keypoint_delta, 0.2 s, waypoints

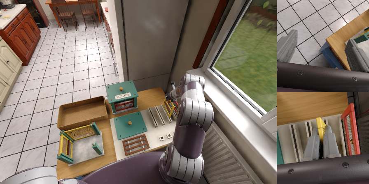R 238 786 616, -14 88 46, 96 -1 29, 10. L -475 650 -23, -61 73 31, 45 0 89, 94. Base. Camera 1771, 0 75 66, 100 0 0

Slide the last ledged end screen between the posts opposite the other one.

R400430450510500503490500497 L499500499502500500501500501 B500499500
